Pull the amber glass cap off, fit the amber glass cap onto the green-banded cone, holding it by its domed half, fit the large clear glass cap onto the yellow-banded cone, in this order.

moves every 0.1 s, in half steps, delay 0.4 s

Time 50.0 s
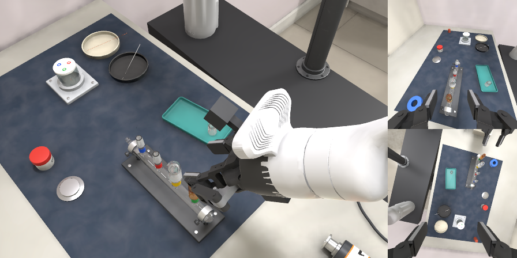C555 R470570391503599488444491417085e497504472 L497616314439568541556500583055e620541263

hold
hold
hold
hold
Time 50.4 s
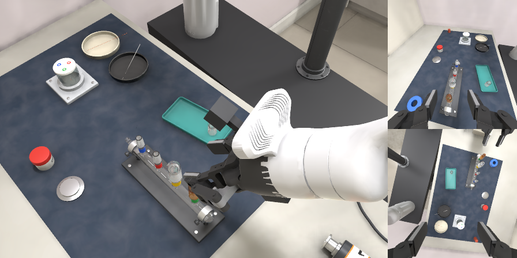C555 R470570391503599488444491418085e497504472 L497616314439568541556500583055e620541263

hold
hold
hold
hold
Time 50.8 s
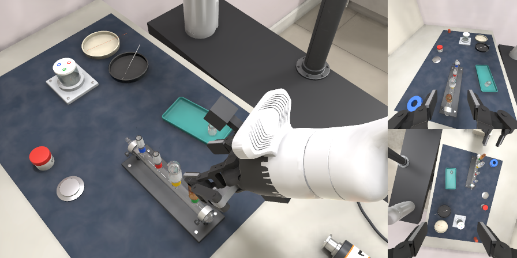C555 R470570391503599488444491418085e497504472 L497616314439568541556500583055e620541263

done
